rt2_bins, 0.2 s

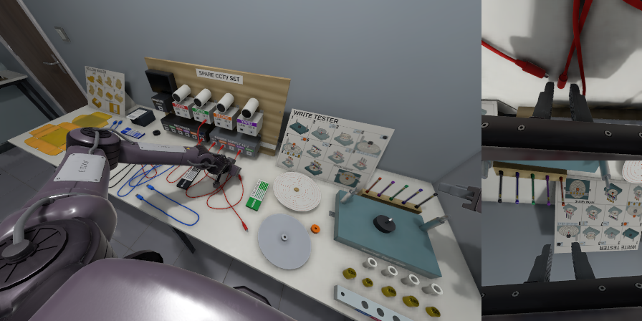R 553 -361 315, 76 20 -61, -26 97 0, 26. L 615 276 27, 63 -10 -77, 16 99 0, 21. Base. Head 24 46. Camera 128 32 659, 63 28 -72, 41 -91 0

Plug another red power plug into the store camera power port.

0 128 128 128 128 128 128 194 129 128 122 128 128 121 206 128 128 128 128 128
